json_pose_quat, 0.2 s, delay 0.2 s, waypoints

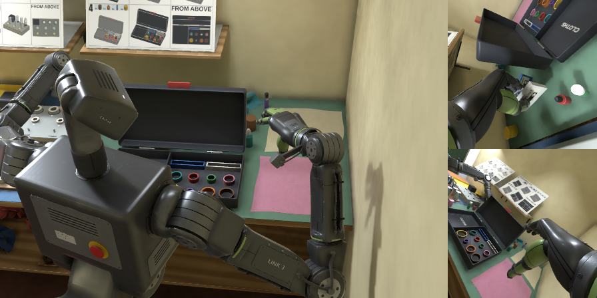R 391 -245 1112, 33 43 -84, 51 67 55, 96, tips 15 -12 123, 21 106 124, 4 106 125, -13 107 122, -28 104 102. L 551 404 933, 25 8 -97, -30 95 0, 7, tips 16 -35 124, 21 -57 126, 4 -55 126, -13 -53 122, -28 -53 109. Base. Camera -602 -618 1953, 69 35 -63, 43 -90 -4
{"right": {"position": [0.391, -0.245, 1.112], "rotation": [0.093, 0.309, 0.908, 0.269], "gripper": 0.096, "thumb": [0.015, -0.012, 0.123], "index": [0.021, 0.106, 0.124], "middle": [0.004, 0.106, 0.125], "ring": [-0.013, 0.107, 0.122], "little": [-0.028, 0.104, 0.102]}, "left": {"position": [0.551, 0.404, 0.933], "rotation": [0.129, -0.149, 0.980, 0.022], "gripper": 0.007, "thumb": [0.016, -0.035, 0.124], "index": [0.021, -0.057, 0.126], "middle": [0.004, -0.055, 0.126], "ring": [-0.013, -0.053, 0.122], "little": [-0.028, -0.053, 0.109]}, "base": [0.000, 0.000, 0.000]}

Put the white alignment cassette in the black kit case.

{"right": {"rotation": [0.091, 0.313, 0.908, 0.263]}, "left": {"position": [0.514, 0.404, 0.966], "rotation": [0.123, -0.265, 0.956, 0.034], "gripper": 0.000, "thumb": [0.015, -0.052, 0.118], "index": [0.020, -0.046, 0.122], "middle": [0.004, -0.051, 0.124], "ring": [-0.012, -0.051, 0.122]}, "base": [0.000, 0.000, -0.001]}
